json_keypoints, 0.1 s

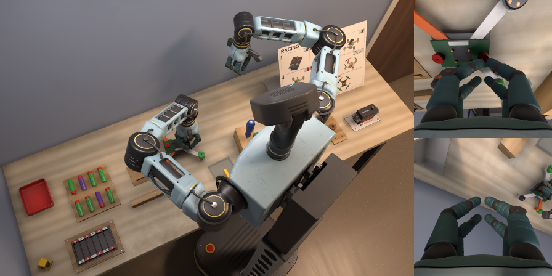R 419 -279 271, 1 0 -100, -11 99 0, 5, tips 19 -11 131, 19 10 131, -19 10 131, -19 -11 131. L 401 5 68, -12 8 -99, -49 -87 -1, 2, tips 19 13 132, 19 -6 128, -19 -10 131, -19 10 131. Base. Camera -140 521 1477, 31 -36 -88, -72 -69 3
{"right": {"points": [418.5, -279.2, 391.5, 420.4, -291.8, 271.5, 417.7, -266.8, 271.5], "thumb": [18.9, -10.8, 130.8], "index": [18.6, 10.5, 131.1], "middle": [-18.6, 10.4, 131.0], "ring": [-18.6, -10.7, 131.1]}, "left": {"points": [415.4, -5.2, 186.4, 395.5, -4.8, 67.5, 406.5, 14.6, 67.9], "thumb": [18.9, 13.0, 132.0], "index": [18.6, -5.6, 128.2], "middle": [-18.6, -10.3, 130.7], "ring": [-18.6, 10.4, 131.1]}, "base": [0.0, 0.0, 0.000]}

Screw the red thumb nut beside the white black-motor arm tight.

{"right": {"points": [421.4, -279.9, 390.6, 422.9, -292.7, 270.6, 420.1, -267.1, 270.6], "thumb": [18.9, -10.9, 130.8], "index": [18.6, 10.8, 131.2], "middle": [-18.6, 10.1, 131.7], "ring": [-18.6, -10.3, 131.7]}, "left": {"points": [419.4, -5.8, 172.8, 389.6, -6.4, 54.7, 419.2, 24.1, 54.7], "thumb": [18.4, 12.5, 132.3], "index": [18.6, -26.6, 137.2], "middle": [-18.6, -10.8, 130.8], "ring": [-18.6, 10.7, 131.5]}, "base": [0.0, 0.2, 0.000]}
